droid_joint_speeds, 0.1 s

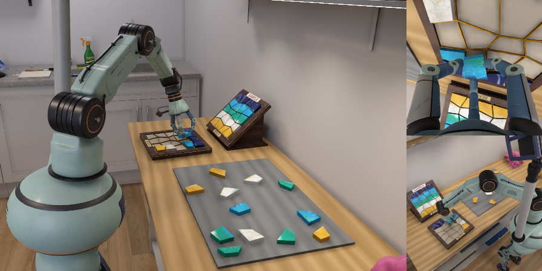R joints -55 54 73 -26 56 1, 404 455 64, 21 -22 -95, 37 92 -12, 41, tips 0 -30 146, 25 13 146, -24 13 146. Torso joints 312. Base. Camera 49 -1074 654, 26 90 -36, 96 -27 1

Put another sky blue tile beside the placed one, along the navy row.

[0.00, 0.08, -0.01, -0.02, -0.06, 0.03, 0.82, 0.000, 0.000, 0.000, 0.000, 0.000, 0.000, 0.000, 0.000, 0.000, 0.000, 0.000, 0.000, 0.00]
